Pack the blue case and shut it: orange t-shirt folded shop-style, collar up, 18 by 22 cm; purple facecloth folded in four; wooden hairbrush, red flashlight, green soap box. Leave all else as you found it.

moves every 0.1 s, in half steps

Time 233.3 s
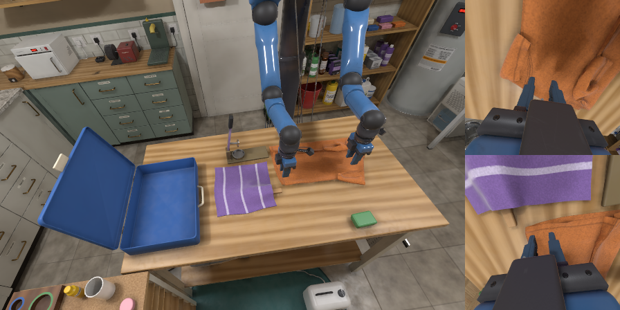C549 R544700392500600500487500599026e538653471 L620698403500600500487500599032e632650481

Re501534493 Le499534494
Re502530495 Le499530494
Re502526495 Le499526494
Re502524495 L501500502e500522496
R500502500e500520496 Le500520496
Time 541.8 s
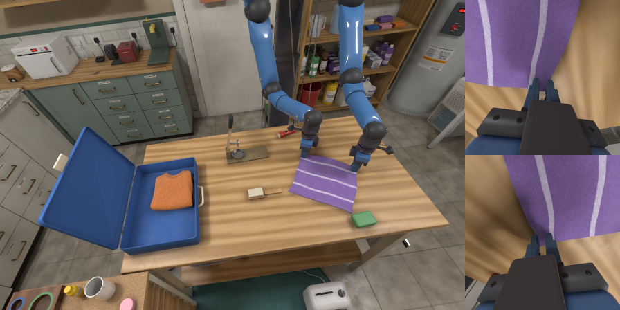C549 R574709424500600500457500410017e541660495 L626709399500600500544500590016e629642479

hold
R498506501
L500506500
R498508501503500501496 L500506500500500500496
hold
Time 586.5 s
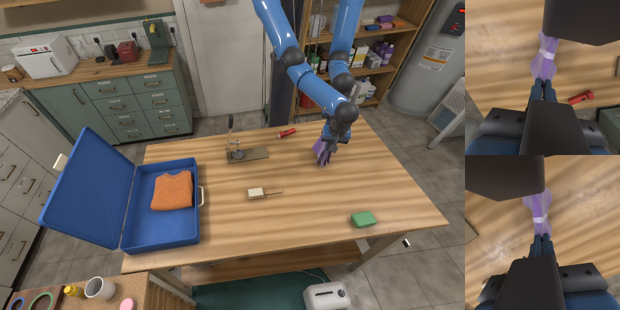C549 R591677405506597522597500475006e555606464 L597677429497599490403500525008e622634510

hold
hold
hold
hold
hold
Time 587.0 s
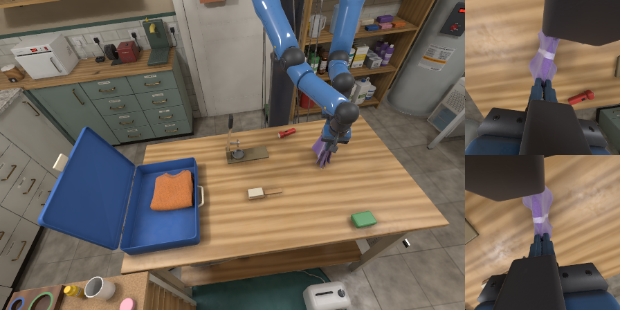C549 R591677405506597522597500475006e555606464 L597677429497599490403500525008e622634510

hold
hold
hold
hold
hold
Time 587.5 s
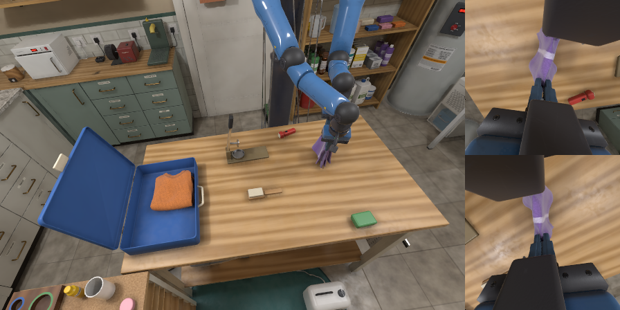C549 R591677405506597522597500475006e555606464 L597677429497599490403500525008e622634510

hold
hold
hold
hold
hold
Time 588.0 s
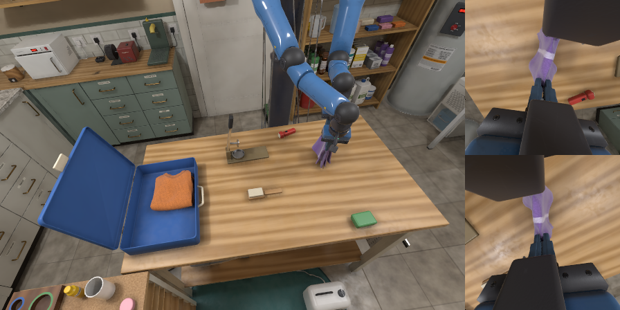C549 R591677405506597522597500475006e555606464 L597677429497599490403500525008e622634510

hold
hold
hold
R496492497497512495500 L504492495500510496500
R493484495497522490500 L509484488497518490500
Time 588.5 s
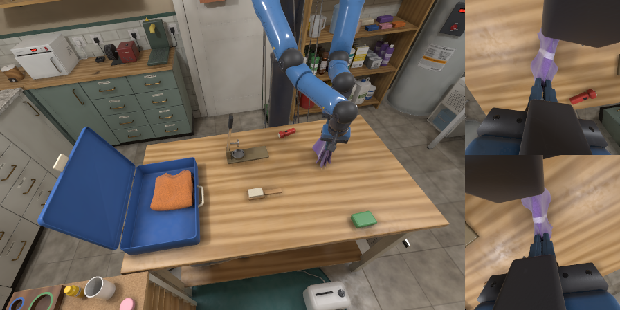C549 R591676405508598521596498472006e554608465 L598676429498599490404501528008e622634509

R490482494496524489500 L510482485496522489497
R491480492494524490500 L510480485496524489500
R492480491494526490500 L511480482496524489500
R492480491494526490500 L511478482494524490500
R492480491494526490500 L513478481494524490500
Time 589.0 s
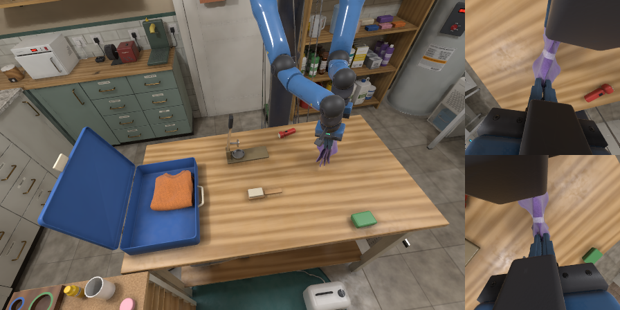C549 R588670402523597511585486449005e547616470 L601670423506599484414513550008e621633506

R494476490492528491500 L512478480493524488500
R494476490492528491500 L510478476491524489500
R494476490492528491500 L511476475491526489500
R493476488491528492500 L512474473492526491500
R493474488491528492500 L511474471491526492500
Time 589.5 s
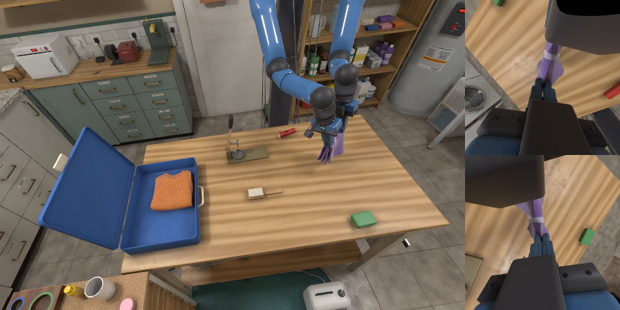C549 R586664399532595497569475432005e543621476 L604664417511596476428524565007e620632504

R497474486491530492500 L512472468490528490500
R497472483489530492500 L514472467490528490500
R496472484489528492500 L513470465489528492500
R497470483489528492500 L511470466489528492500
R498472485490528494500 L510470465489526492500
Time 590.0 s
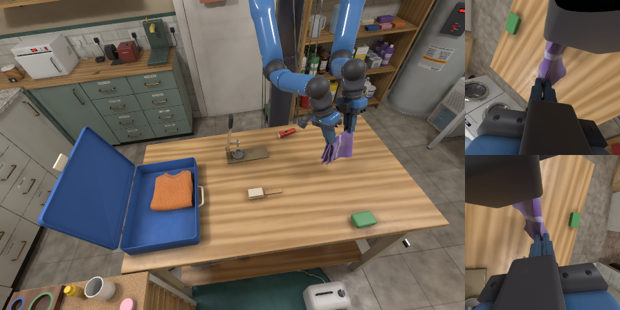C549 R585657395536591479545463419005e541625480 L607657408510593464450536579007e621630501

R498472485488528495500 L510472465487524493500
R500470484488526495500 L508470466488522495497
R500470484488524495500 L507470468488522495500
R500472484487524498500 L506470467488522495500
R502470483487524498500 L508470466488520495500
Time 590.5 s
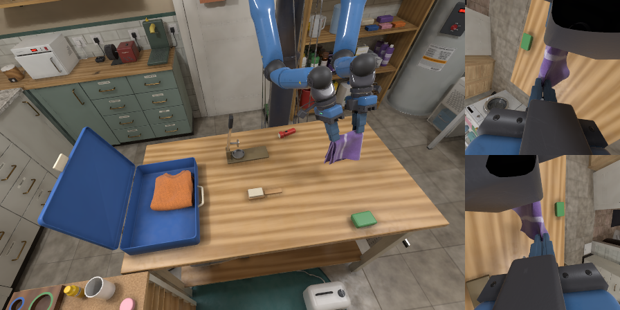C549 R585649390532586461523453415005e541627484 L609649398505588452470547583007e622629498

R502470483489522497500 L506470467489520497500
R502470483487520498500 L505470468489520497500
R502470483488520500500 L507470468487518498500
R502472483490518499500 L507472471487516498500
R501482490493512499500 L504480482
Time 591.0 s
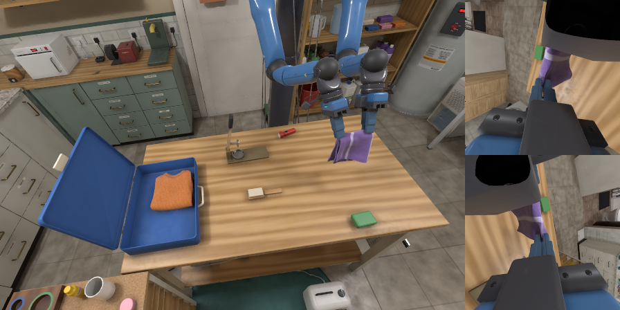C549 R586640385524581446506443418005e544627484 L611640388498581442486557581007e624627494

hold
R498498501 L500500500500502500500
hold
hold
R500500500
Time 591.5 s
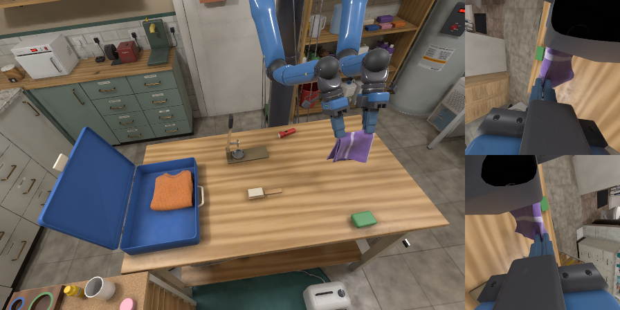C549 R586640385523580445505443418005e544627484 L611640388497581442486557581007e624626493

hold
hold
B500498500
B500493500
L498498501 B500488500
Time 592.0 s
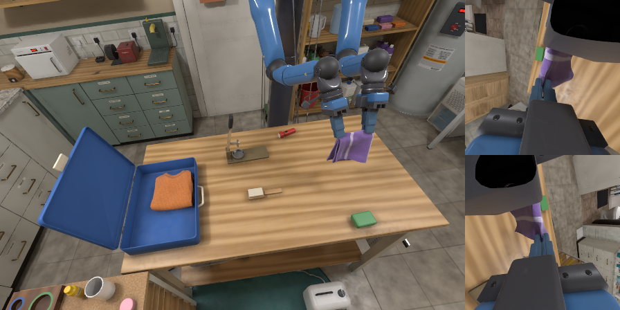C549 R585640385523580445505443418005e543627484 L610640388497581442486557581007e623626493

B500483500
B500479500
L496498500499500498500 B499474501
B499470501
B499466500
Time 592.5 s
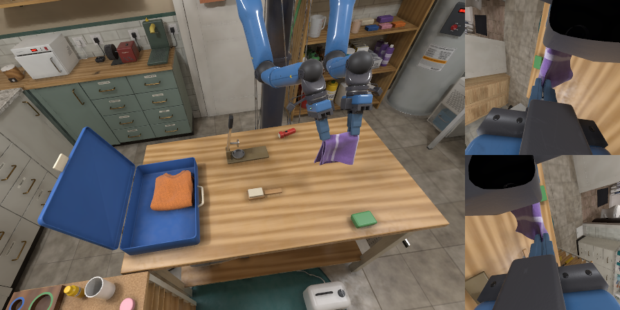C549 R571640383523580445505443418005e530627482 L596640387498581442486557581007e610626492

L498498501 B500462500
B500458501
B499454501
B499451500
B499448500
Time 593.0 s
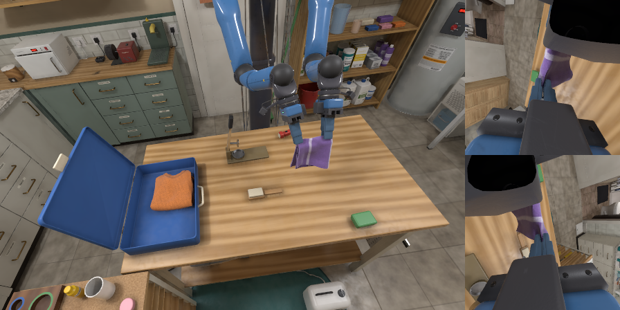C549 R546640380523580445505443418005e506627480 L571640384498581442486557581007e586626489

B499446501
B499443501
B499441501
B499439501
B499438501
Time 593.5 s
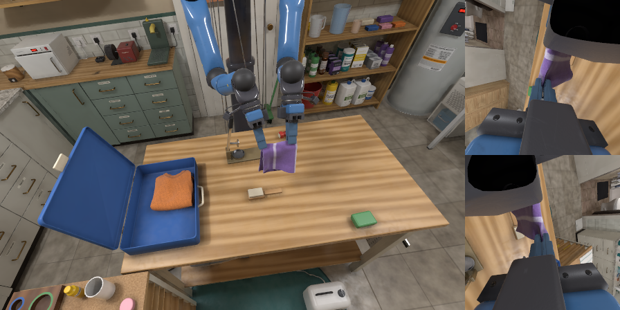C549 R518640378524580445506443418005e475627476 L542640381498581442485557581007e555626486

B499437501
B499437501
B499436501
B499437501
B499437500
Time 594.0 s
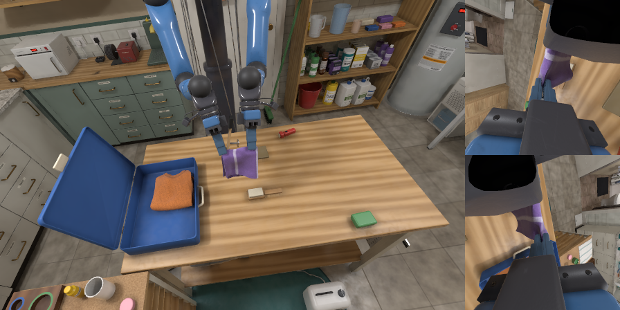C549 R483640373524580445506443418005e440627472 L508640377498581442485557581007e520626482

B499438500
B499439501
B500441501
B500443501
B499445501
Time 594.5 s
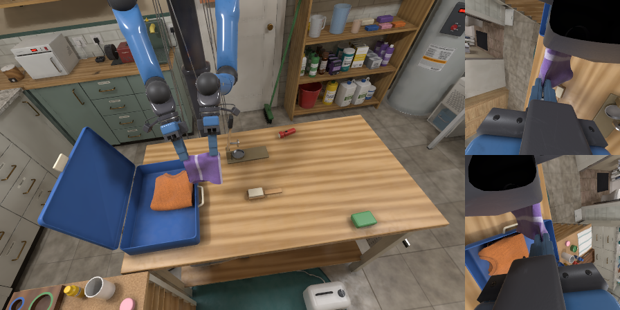C549 R450640369524580445506443418005e407627468 L474640373498581442485557581007e487626478

B499448501
B499451500
B499454500
B499457501
B500461501
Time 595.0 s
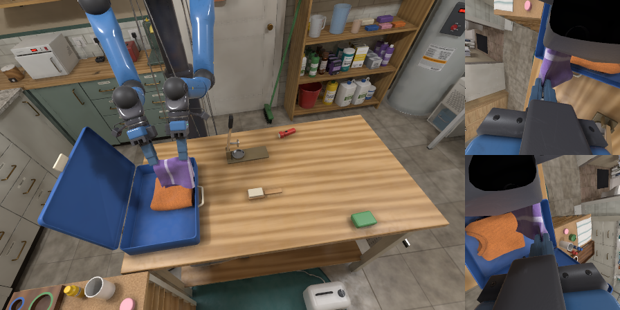C549 R421640366524580445506443418005e380627465 L446640370499581442485557581007e460626475

B500465500
B499469500
B499474500
B500478500
B500483501
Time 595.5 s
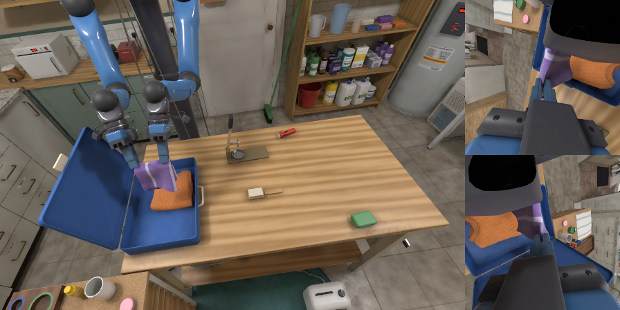C549 R406640364524580445506443418005e364627463 L431640368499581442485557581007e444626473

B500487501
B500492500
hold
hold
hold
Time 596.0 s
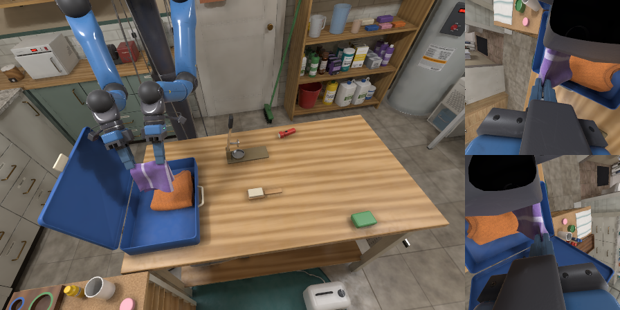C549 R404640364524580446506443418005e361627462 L429640367499581442485557581007e440626473

hold
hold
hold
hold
hold
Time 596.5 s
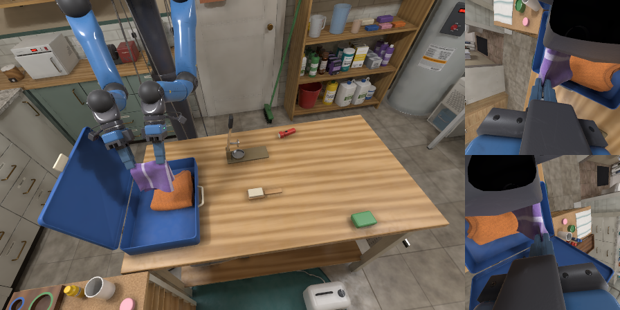C549 R404640364524580446506443418005e361627462 L429640367499581442485557581007e440626473

hold
hold
R507500480497502499500 L507500480497500499500
R512500461495502498500 L511500459495502498500
R513500454493502499500 L513500454492502498500
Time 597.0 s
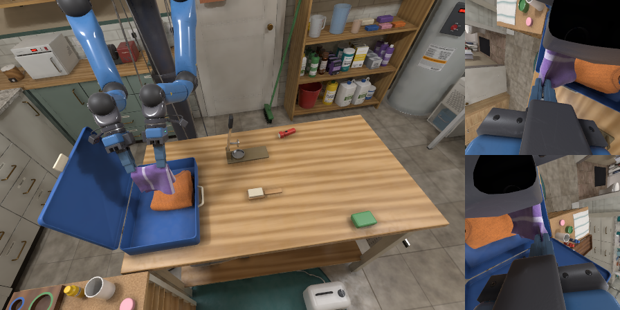C549 R406640358524579443506441420005e362625460 L431640362499580440485559579007e441625470

R512502452493502499500 L513500454492502498500
R511500455493502499500 L511500455493502499500
R510498457493502499500 L512498456493500499500
R510498460491502500500 L511498459492500498500
R510500460491502500500 L510498460492500498500
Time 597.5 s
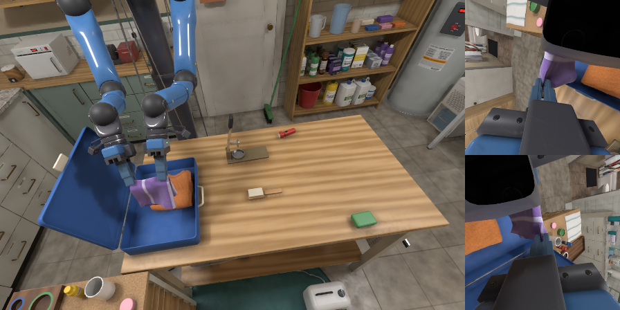C549 R409641346523575438504436424005e364620453 L434640349499576435487564575007e442620464

R510500460493502499500 L509498458493500499500
R509498458493502499500 L509500458493502499500
R510500460493502499500 L509500458492502498500
R507498464493502499500 L509500463493500499500
R504498479 L506498478
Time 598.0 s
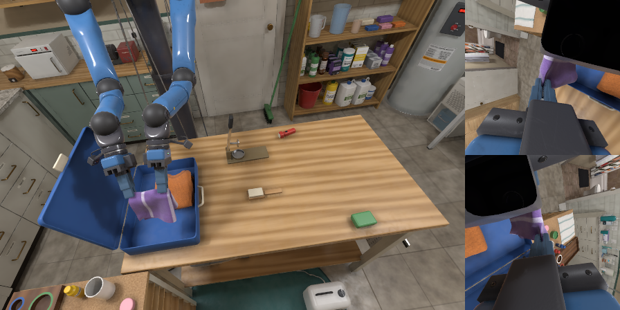C549 R411641336523571434503432427005e367613447 L436641339499572431487568572007e443614457

R502498495497500499500 L502496495497500499500
hold
hold
hold
L500500500498500501500
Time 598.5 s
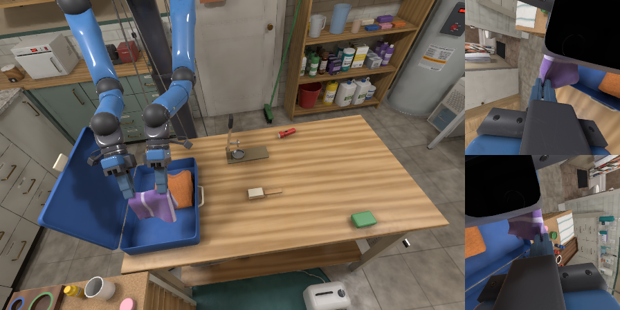C549 R412640335523571433503431428004e367613446 L436640338499572430487569571007e443614457

R500500500
hold
hold
L499498503
hold
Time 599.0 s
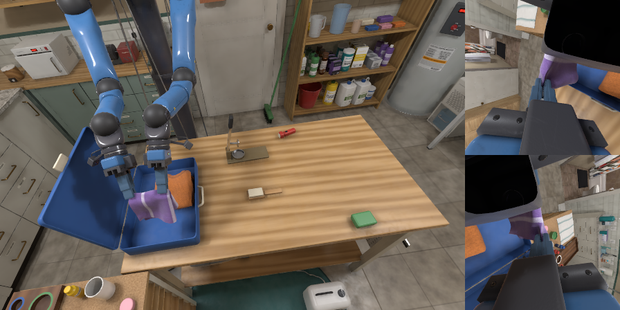C549 R412641335523571433503431428004e367613446 L436641338499571430487569571007e443614457

hold
hold
hold
hold
hold
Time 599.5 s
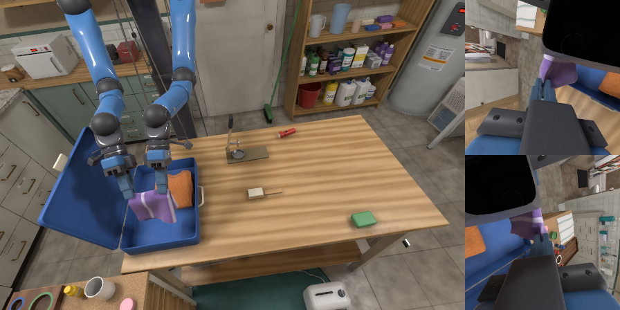C549 R412641335523571433503431428004e367613446 L436641338499571430487569571007e443614457

hold
hold
hold
hold
hold
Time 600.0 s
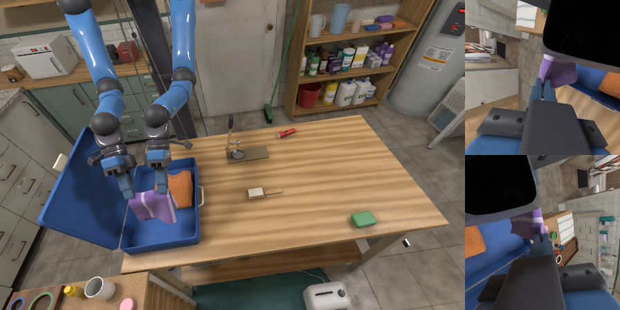C549 R412641335523571433503431428004e367613446 L436641338499571430487569571007e443614457

hold
hold
R500502500 L500502500
R500514500e500514500 L500514500e500514500
R498528501e500532500 L501528502e500530500
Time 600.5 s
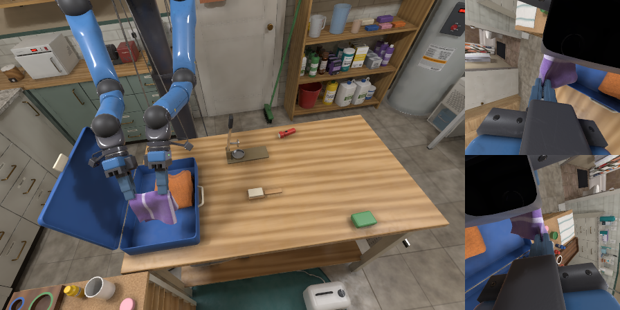C549 R412643335523571433503431428004e367614446 L436643338499571430487569571007e443615457

R498540501e498540501 L501540502e500540500
R500548500e498540501 L500548500e501540502
R500546500e500538500 L500546500e500540500
R500540500e500538500 L500538500e500538500
R501534502e500538500 L500532500e499538498
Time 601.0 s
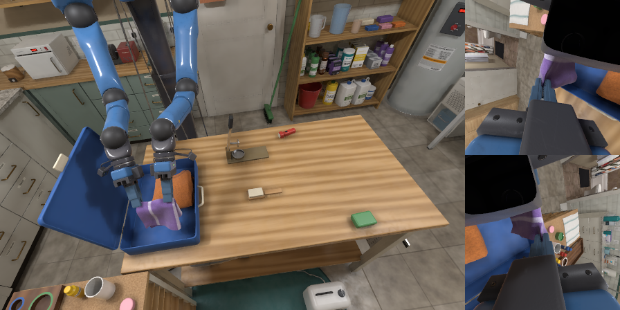C549 R412656335523571433503431428004e367625447 L436655338499571430487569571007e443626458

R499532503e500538500 L501532502e500538500
R498534501e500538500 L501536502e500538500
R500538500e500538500 L500538500e500538500
R500536500e500538500 L500536500e500538500
R500534500e500538500 L500534500e500538500
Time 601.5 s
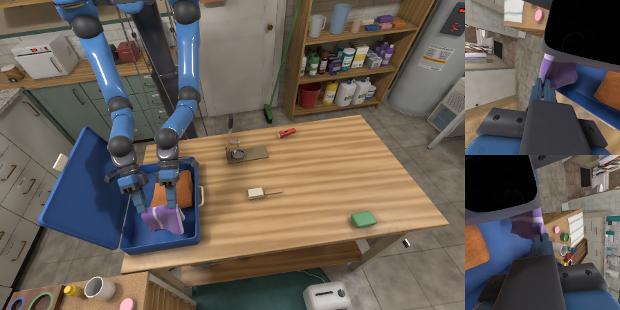C549 R412665335523571433503431428004e367635447 L436665338499571430487569571007e443636458

R498536501e500538500 L498536501e500540500
R498536501e500540500 L499536503e500540500
R500530500e500538500 L501528502e499538498
R501516502e501530497 L500516500e499530498
hold
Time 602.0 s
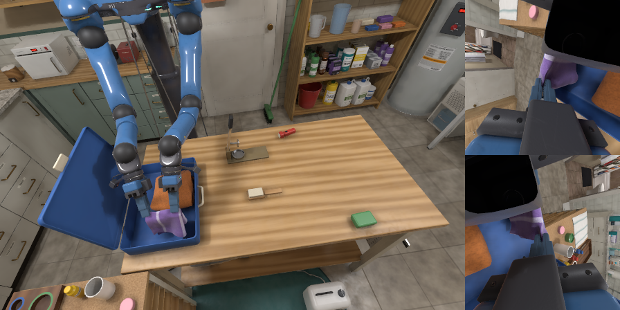C549 R412673335523571433503431428004e367645447 L436673338499571430487569571007e443646457

hold
hold
hold
hold
hold
